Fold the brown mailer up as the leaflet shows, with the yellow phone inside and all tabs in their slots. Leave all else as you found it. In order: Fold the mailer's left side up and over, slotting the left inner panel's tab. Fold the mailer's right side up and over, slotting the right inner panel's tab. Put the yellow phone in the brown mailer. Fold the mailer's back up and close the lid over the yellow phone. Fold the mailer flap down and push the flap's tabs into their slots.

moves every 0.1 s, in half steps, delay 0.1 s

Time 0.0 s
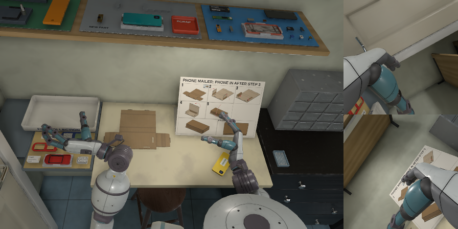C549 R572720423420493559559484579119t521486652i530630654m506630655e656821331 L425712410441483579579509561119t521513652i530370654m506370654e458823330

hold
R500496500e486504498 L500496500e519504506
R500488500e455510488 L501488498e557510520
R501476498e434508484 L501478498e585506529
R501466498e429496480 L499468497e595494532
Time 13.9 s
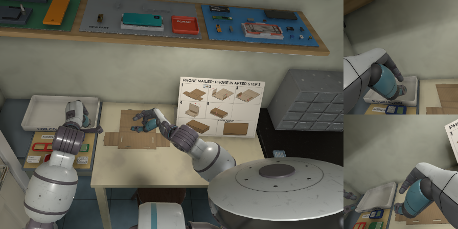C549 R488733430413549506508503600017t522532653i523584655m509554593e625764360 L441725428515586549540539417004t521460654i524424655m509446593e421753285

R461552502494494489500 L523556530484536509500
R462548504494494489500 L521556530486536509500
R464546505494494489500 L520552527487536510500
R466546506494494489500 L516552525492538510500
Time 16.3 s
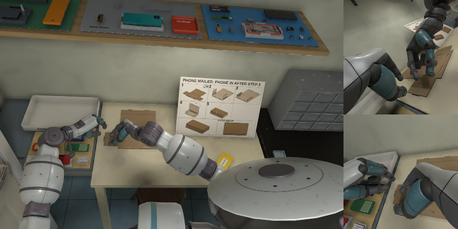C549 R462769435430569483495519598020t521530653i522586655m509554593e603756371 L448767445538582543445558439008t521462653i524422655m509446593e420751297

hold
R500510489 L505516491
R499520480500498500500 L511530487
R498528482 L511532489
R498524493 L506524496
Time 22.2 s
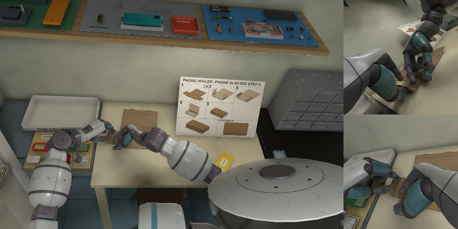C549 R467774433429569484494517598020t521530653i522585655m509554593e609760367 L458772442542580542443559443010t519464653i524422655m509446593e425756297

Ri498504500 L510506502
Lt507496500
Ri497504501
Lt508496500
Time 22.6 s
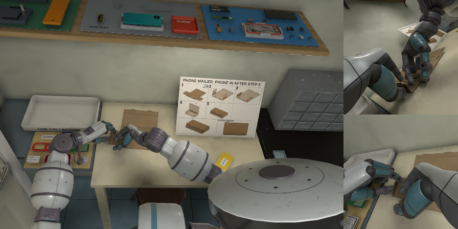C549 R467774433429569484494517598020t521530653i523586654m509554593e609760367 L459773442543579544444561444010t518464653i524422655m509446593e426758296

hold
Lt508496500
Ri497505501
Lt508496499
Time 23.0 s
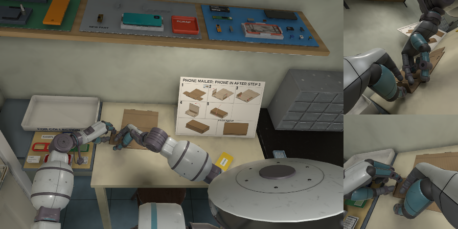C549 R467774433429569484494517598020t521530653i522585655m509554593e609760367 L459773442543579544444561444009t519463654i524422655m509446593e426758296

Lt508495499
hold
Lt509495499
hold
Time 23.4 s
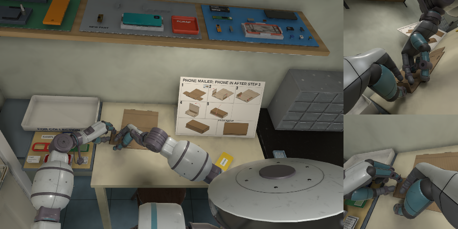C549 R467774433429569484494517598019t521530653i522585655m509554593e609760367 L459773442543579544444561444008t520463653i524422655m509446593e426758296

Ri497506500 L506502500
L506498500501502498500
L506494500501504498500
Ri497507501 L508490501
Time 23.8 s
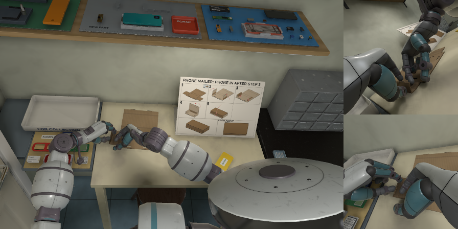C549 R467774433429569484494517598019t521530653i523585654m509554593e609760367 L459772442543579544444561445008t521462653i524422655m509446593e426758297

L510488502498500499500
L513490501
Ri497508501 L513492501
L513494501
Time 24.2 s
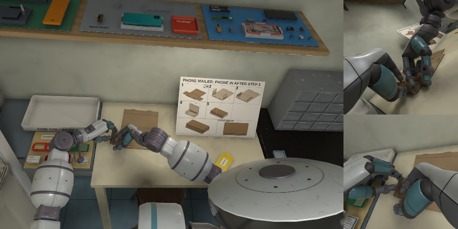C549 R467774433430569484494517598020t521530653i523585654m509554593e609760367 L461770442543579543443561445009t522463653i524422655m509446593e426757297

L511494500
L508496501
Ri497508501 L498496506t505495500
Ri497509501 L485494518
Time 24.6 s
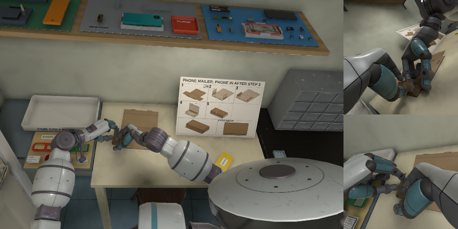C549 R467774433429569484494517598020t521530653i523585654m509554593e609760367 L463769442543579543443561445008t524463653i524422655m509446593e425757297

R498512499 L470492521497500501500t503495499
R497500501 L461494517494500504500t500496499e474472518
R499492502i497508501 L458498509487500510500t497500500e463460513
R502488501 L459500506483500515500t495504501e459452516
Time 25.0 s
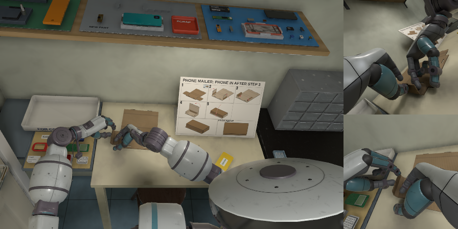C549 R467774432430569483494518598021t521530653i522587655m509554593e608760367 L458767445543580541442559444003t527458653i524422655m509446593e423754301

R523486511503504499500i498502500e519494505 L466502506481500521500t495504501
R558486533513512499500i500494499e544502498 L479506505478498524500t497503500
R579494544521512502500i501493499e563510488 L492510505478498524500
R578506537523506501500i501494499e569512482 L498510506481500521500
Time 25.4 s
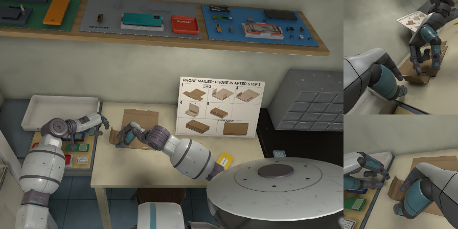C549 R473771436430571489498514599023t521530653i521593656m509554593e613759368 L450769446531590530435543437007t522461654i524422655m509446593e414744305

R560514523519502501500e556510483 L500510504485500518500
R530516512 L503508503486500514500
R507520503i500499500 L504508501490500509500
R500518500 L502504501493500506500
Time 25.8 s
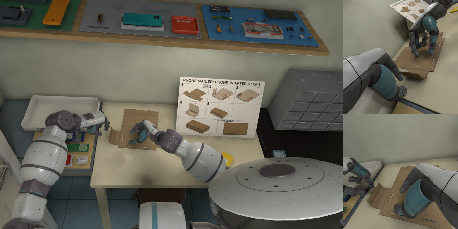C549 R485773442429571500501502600021t521530653i522587655m509554593e624761365 L450771447519596518431526433008t522462653i524422655m509446593e411737311

R500520500 L503504499
R502516501
R500518500t499500500 L503502499
hold
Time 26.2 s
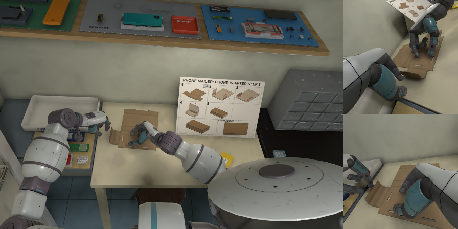C549 R485775442429570500501501600020t523530653i523586655m509554593e624762364 L450771446516597516430522432008t522462653i524422655m509446593e410736312

R500516500
Rt497500500 L499502504
Ri498500500
Rt496500500
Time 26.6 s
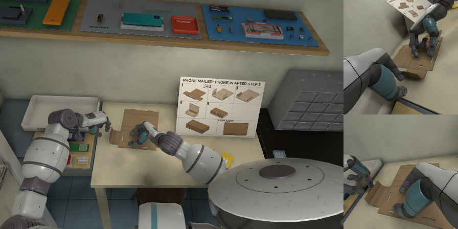C549 R485775442429570500501501600020t523530653i523586655m509554593e624762363 L450771446516597516430523432008t522462653i524422655m509446593e410736312

hold
L501502503
Rt496500500i498500500 L500502504
hold
Rt495500500
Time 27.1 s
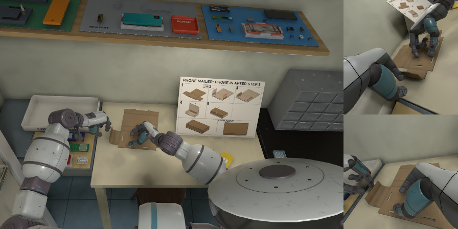C549 R485775442428570500501501600020t523530653i523586655m509554593e624762363 L451771447516597516430523432008t522462653i524422655m509446593e411736312

hold
L502502501
Rt495500500i498500500 L509504504
L519508505500502500500
L524514505506502496500
Rt494499500 L522516500511502489500
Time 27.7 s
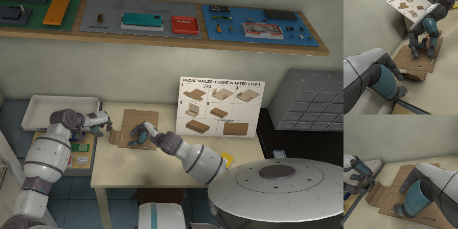C549 R485775442428570500501501600020t522530653i522587655m509554593e624762363 L453772447516597516430523433008t522462653i524422655m509446593e411737313

L519514496516500481500i500499500
L519508495522500476500
L519508495522500476500
L519506495522502476500i500497500
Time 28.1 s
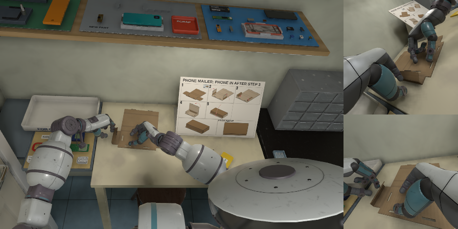C549 R485775442428570500501501600020t522530653i522586655m509554593e624762363 L457773447528592527433538436007t522462653i524423655m509446593e415744307

L519504496515502482500
L518504498511500489500
L517504500508500490500
Rt493499499 L518506498508500490500
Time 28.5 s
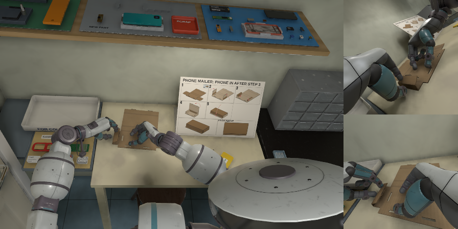C549 R485775442428570500501501600020t522530654i522586655m509554593e624762363 L461773446539584537439554442008t522462653i524421655m509446593e422752303

L515504499507500492500
L515504499507500492500
L513504501i500501500
Rt493499500 L512504503t504498500
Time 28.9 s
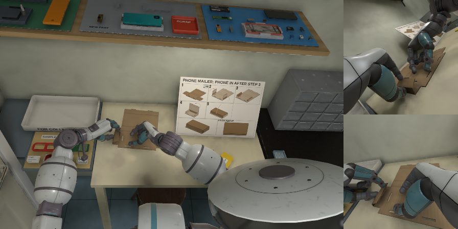C549 R485775442429570500501501600020t522530653i522586655m509554593e624763363 L464773445544579542442561445011t518464653i524420655m509446593e426757300

L509500504
L507496503t506497500
L507492503501502496500t507495500
L507490503502502494500t508494499
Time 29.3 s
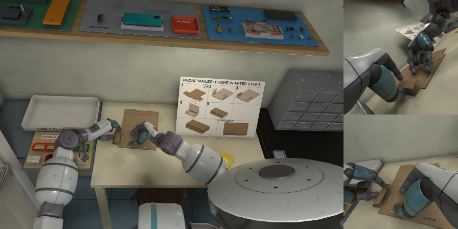C549 R485775442429570500501501600020t522530653i522586655m509554593e624763363 L465772445544579543442561446012t517466654i524421655m509446593e426757300

L510490502505500493500t508493499
L513490499508500490500t509492499
L516490498509500488500t508492499
Rt492499500 L515494499510500487500
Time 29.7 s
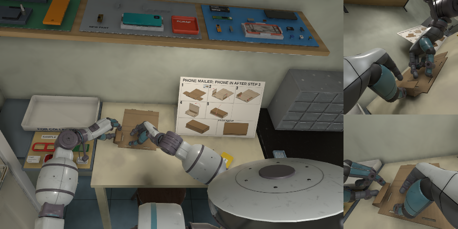C549 R485775442429570500501501600020t522530653i522586655m509554593e624762363 L466769445547576546445566449012t519465654i524421655m509446593e428759300

L517498500509500488500t508493498
L515500499506500490500
L513498501505500493500t504498499
L511498500504500495500
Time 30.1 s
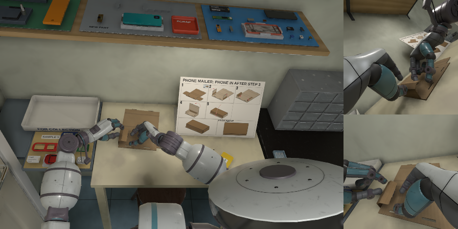C549 R485775442429570499501502600020t522530654i522586655m509554593e624762363 L469767445552569550450572453005t525459652i524421655m509446593e433764299

L508500501t501499500
L501502503t499503501i499498500
Rt492498499 L484502502t499504501
L470506501t498505501
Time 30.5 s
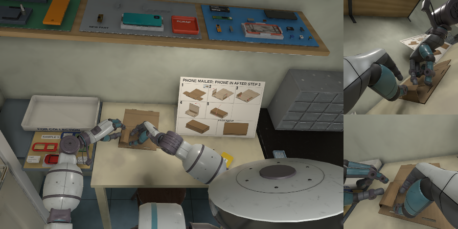C549 R485775442429570499501502600020t521530654i522586655m509554593e624762364 L470766445554567551451574454006t525460652i523421655m509446593e435765298

L465514501t498507501i500498500
L471522504t498508501
L488526504497500501500t499508501e495496502
L503522503494500504500t499505501
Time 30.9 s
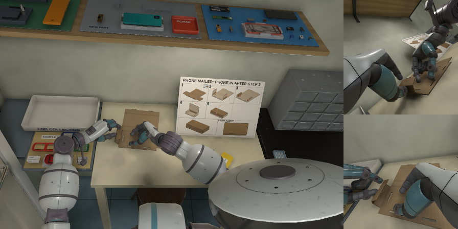C549 R485775442429570500501502600020t521530653i522586655m509554593e624762363 L464768445554567551451574454011t522464653i523419655m509445593e435765299

Ri498501500 L507512505490500509500t499500500
L507506505488500515500
L508506507485500518500t500498499
L508506507483500517500t500498500
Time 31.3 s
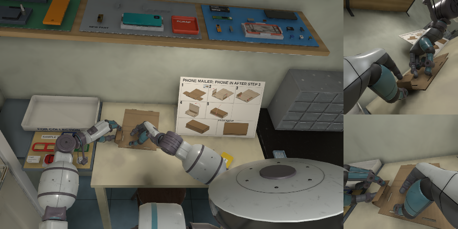C549 R485775442429570500501502600020t521530653i522586655m509554593e624762363 L465771445550573547447568450015t521468654i523418655m509445593e431761299

L506506507483500517500
L506504507485500518500
Ri498502500 L506504507485498518500i499501500
L505506508482498519500t501498499
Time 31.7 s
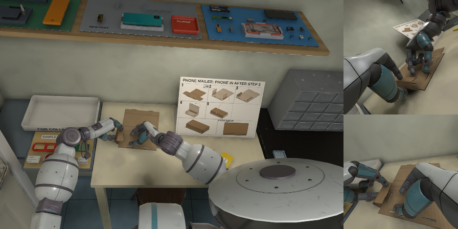C549 R485775442429570500501502600020t521530653i522586655m509554593e624762363 L467772446540584538439555443015t521467654i523418655m509445593e422753302

L507506509479500522500
L505506510476500523500
L503506510479500522500t501498500
L501506509482498519500
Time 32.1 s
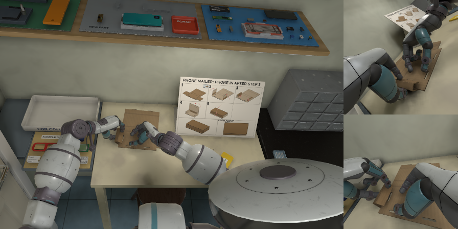C549 R485775442429570500501502600020t521530653i522586655m509554593e624762363 L468773446526593525432536436014t521467653i523418655m509446593e416744309

L500504506489498513500t501497500
Rt492498500
Lt502495499
hold
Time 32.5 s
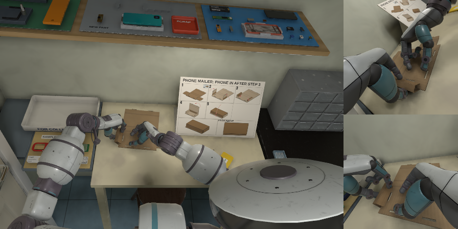C549 R485775442429570500501502600020t521530653i522586655m509554593e624762363 L468774447517597517429524433016t521468654i523417655m509446593e414740314

L499506504t502495499
Rt492498500 L503506503t502495499
L505506504498500499500t502494499i500502500
L505506504
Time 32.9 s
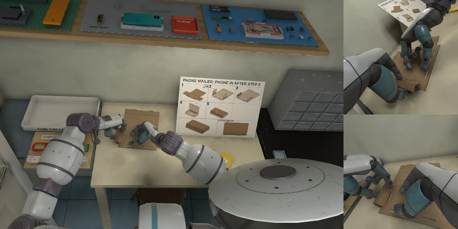C549 R485775442429570500501502600020t521530653i522586655m509554593e624762363 L468774447517597517429524434015t521467653i523417655m509445593e414740314

hold
Rt492497500 Li500502499
Lt503494499
L501506503499500502500
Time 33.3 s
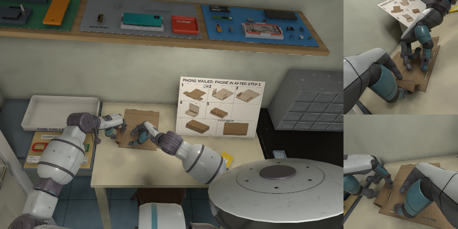C549 R485775442429570499501502600020t521530653i522587655m509554593e624762363 L469774447517597517429524434014t521466653i523418655m509446593e414740314

Ri498501500 L505506504496500505500
L507508505493500506500
L505508504494500504500t501496499
Lt501493499i501505499m500500497
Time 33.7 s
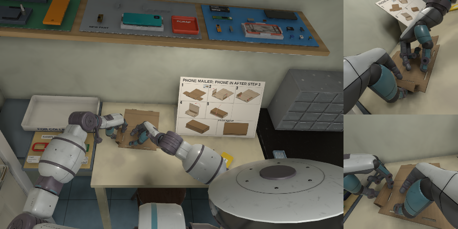C549 R485775442429570499501502600020t521530653i522587655m509554593e624762363 L469774447515598514428521433014t521466653i523418654m509445593e414740316

Lt501489498i501509498m500501496
Lt502488497i501510498m500501496
Rt492496500 Lm500500496
Lt502491498i501508498m500500496
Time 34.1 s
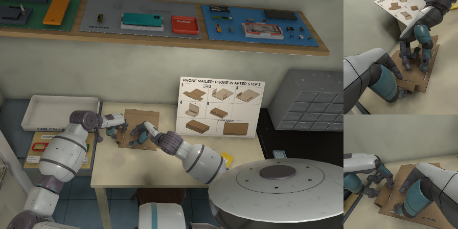C549 R485775442429570499501502600020t521530653i522586655m509554593e624762363 L470774447514598514428519433012t520464653i523419654m509446589e414739317

Lt502493499i501507499m500500496
Lt502494499i500505499m500500496
L503506503t502495499m500500496
L506506502t502496499i500503499m500500496
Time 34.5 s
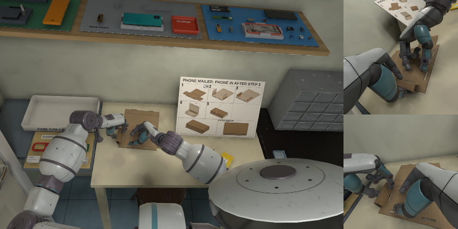C549 R485775442429570499501502600020t521530653i522586655m509554593e624762363 L470774447514598514428520433012t520465653i523419654m509446584e414740317

Lt502497500i500502500m500499498
Lm500499501
Lt503494499i500503499
Lt503496499i500502499m500500501
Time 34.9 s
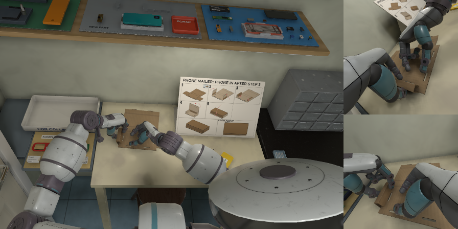C549 R485775442429570499501502600020t521530653i522586655m509554593e624762364 L470774447514598513428519433013t520465653i523419655m509445581e414740317

Ri499501500 L501508503497500501500t503497499i500501500m500500501
L506508502494500504500m500500502
L507508503493500508500t503493499i500505499
Lt504491498i501508498m500500499
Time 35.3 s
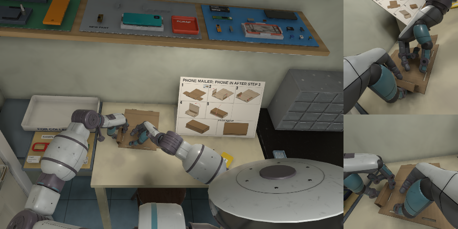C549 R485775442429570499501502600020t521530653i522586655m509554593e624762364 L471774447512599511428516433013t520465653i523418655m509445583e415739318

Rt493496499 Lt504492499i501506499m500500497
Lm500500497
Lm500499497
Rt494495500 L499504502501500498500t503495499i500503499
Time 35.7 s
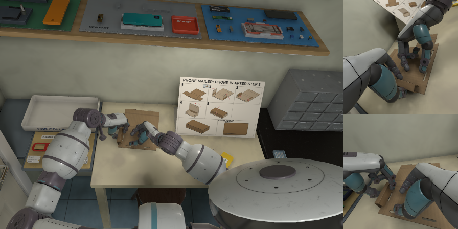C549 R485775442429570500501502600021t521529653i522586655m509554593e624762363 L471774447510599510427514433012t520464653i523419654m509445581e415739319

Rt498502500i500497499m500500499 L500504500505500491500t503497499i499502499m500499500
Rt500508499i501492498m500500496 L501502498509500488500t503498500i500501500m500501502
Rt501513498i502487498 L500502500507498492500i500501500m500501504
Rt500514497i502488497m500500496 Lt504494499i501505499
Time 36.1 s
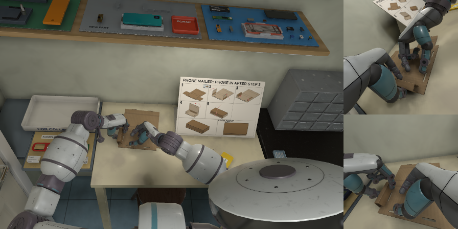C549 R485775442429570499501502600016t523531653i523581653m509554590e624762363 L471774447515598514428520434014t520465653i523418655m509445581e415740317

Rt499510498i501494499m500500496 Lt504494499i500504499m499500500
Rt497502500i499502501m500500496 Lt504496499i500502499m500500499
Rt496496501i498507502m500500496 Lm500500501
Rt496494501i498510502m500500496 L502504501497500501500
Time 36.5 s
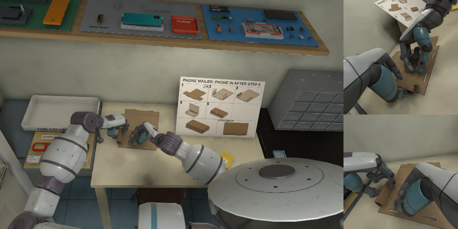C549 R485776442429570499501502600003t525540651i525573652m509554585e624763363 L471774447515598515428521433013t520466653i523419654m509445582e415740316

Rt496493501m500501497 L506506502489500511500t504493499i500504500
Rt497493501i499509502m500501500 L509506505485500516500t504489498i501509499m500500499
Rt497494502i499508502m500500503 L507504505489498511500t504487497i501512497m500500498
Rt497494502m500499504 Lt504489498i501509498m500500497
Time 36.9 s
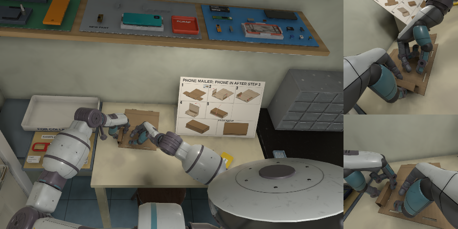C549 R485776442429570500501501600009t525537651i524577653m509555583e624763363 L472774447508599508427512433012t520465653i523420654m509445583e415739320

Ri498507502m500499504 Lt504492498i500504499m500499497
Rt497494501m500500504 Lt505494499i500501500
L502506501497500501500t504497500i500499500m500499500
Ri499507501m500500502 L503506503493500506500t503497500m500501503
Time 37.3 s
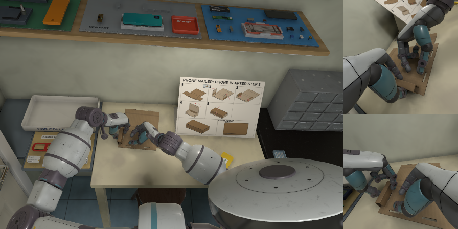C549 R485775442429570500501501600011t524535653i524579653m509554588e624763363 L472775447507599508427511432013t520465653i523419655m509444580e415738321

Rm500500502 L505508504490498509500t503498500m500501504
L505506504493498506500m500501505
Lt502498500i499499500m500501505
Lm500500504
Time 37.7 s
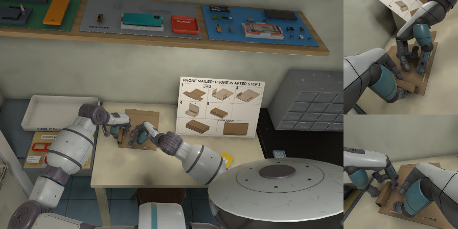C549 R485776442429570500501501600012t525535652i524580653m509554590e624763363 L472775447503600503427504432014t520466653i523419654m509446585e416737324

Rm500500501 Lm500500503
R499510502 Lt503497499i500501500m500500501
R501502503499502497500
R503490499496504499500 Lt504496499m500500499
